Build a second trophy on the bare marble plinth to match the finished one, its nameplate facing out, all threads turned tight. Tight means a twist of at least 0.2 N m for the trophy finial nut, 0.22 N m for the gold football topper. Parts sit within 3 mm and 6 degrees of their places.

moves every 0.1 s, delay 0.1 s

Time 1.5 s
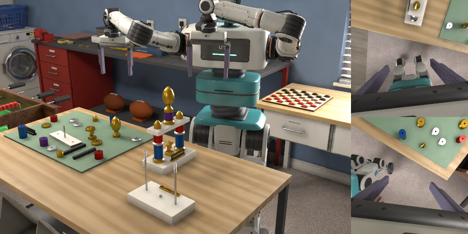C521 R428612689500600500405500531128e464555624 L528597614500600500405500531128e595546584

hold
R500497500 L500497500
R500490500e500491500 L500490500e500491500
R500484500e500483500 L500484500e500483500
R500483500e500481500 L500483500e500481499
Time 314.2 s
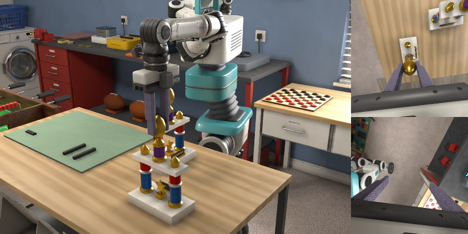C521 R566605806500600500540500592128e498548777 L487602492500600500573500569039e527541555

L501500500500554500500
L500500499500554500500
L500500499500555500500
L500500499500555500500
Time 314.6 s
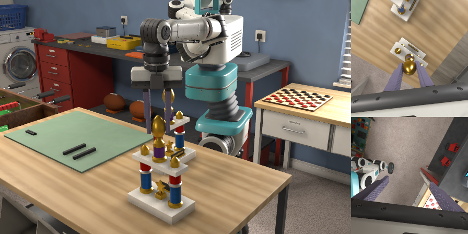C521 R566605806500600500540500592128e498548777 L487602492500600500600500493039e527543555

L500500499500555500500
L500500499500555500500e502508498
L500500499500555500500
L500500499500555500500
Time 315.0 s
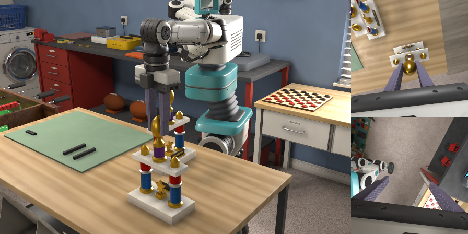C521 R566605806500600500540500592128e498548777 L487602492500600500562500421039e528546554

L500500499500555500500
L500500499500555500500
L500500499500555500500
L500500500500554500500
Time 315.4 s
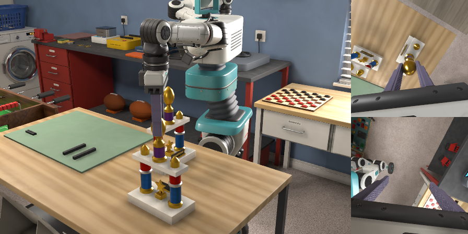C521 R566605806500600500540500592128e498548777 L487602492500600500483500401039e528547553

L500500500500554500500
L500500500500555500500e501506499
L500500500500555500500
L500500500500555500500
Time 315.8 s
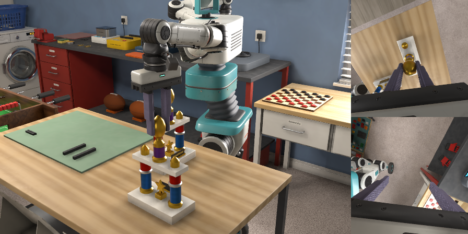C521 R566605806500600500540500592128e498548777 L487602492500600500416500446039e528549553

L500500500500555500500
L500500500500555500500
L500500500500551500500
L500500500500532500500
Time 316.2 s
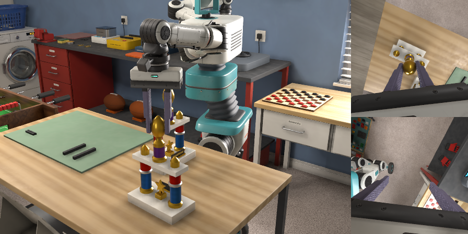C521 R566605806500600500540500592128e498548777 L487602492500600500403500525039e528550553

hold
hold
L500500500500500500500
L500500500500500500513
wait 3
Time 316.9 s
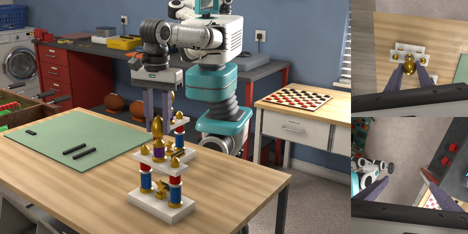C521 R566605806500600500540500592128e498548777 L487602492500600500409500543039e528550553

hold
hold
L500500500500497500500
L500500500500479500500e500503499
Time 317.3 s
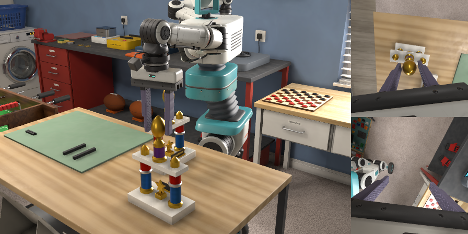C521 R566605806500600500540500592128e498548777 L487602492500600500409500542052e528550553

L500500499500460500500
L500500500500451500500
L500500500500450500500
L500500500500450501500
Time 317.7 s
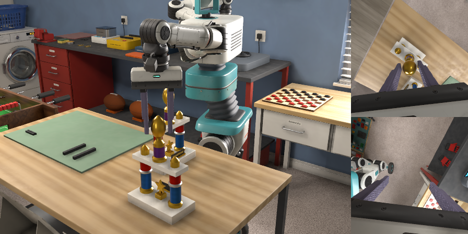C521 R566605806500600500540500592128e498548777 L487602492500600500401500484052e528550552

L500500500500450500500
L500500500500450500500
L500500500500449500500e501500501
L500500500500449500500
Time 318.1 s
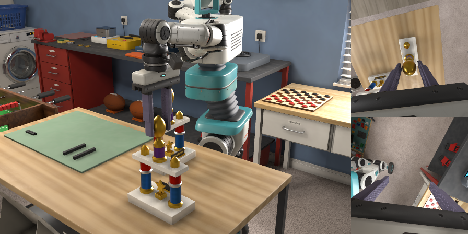C521 R566605806500600500540500592128e498548777 L487602492500600500440500420052e528548553

L500500500500450500500
L500500500500450500500
L500500500499450500500
L500500500499450500500
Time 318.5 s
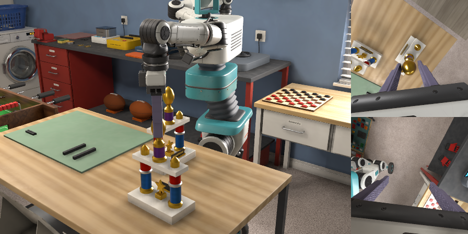C521 R566605806500600500540500592128e498548777 L486602492500600500512500401052e528547553

L501500500500450500500
L500500500500450501500e500499500
L500500500500449500500
L500500500500449500500
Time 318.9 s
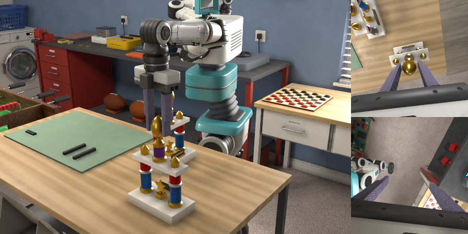C521 R566605806500600500540500592128e498548777 L487602492500600500577500436052e528546554

L500500500500450500500
L500500500500450500500
L500499500500450500500
L500500500500450500500
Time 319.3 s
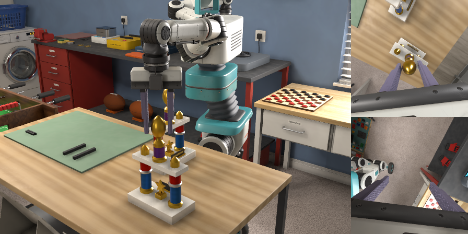C521 R566605806500600500540500592128e498548777 L487602492500600500600500508052e527543554

L500500500500450500500e500497501
L500500500500450500500
L500500500500453500500
L500500500500471500500
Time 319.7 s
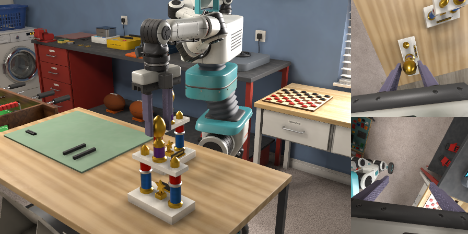C521 R566605806500600500540500592128e498548777 L487602492500600500567500574052e526541555

L500500501500490500500
L500500500
L500500500500500500493
hold
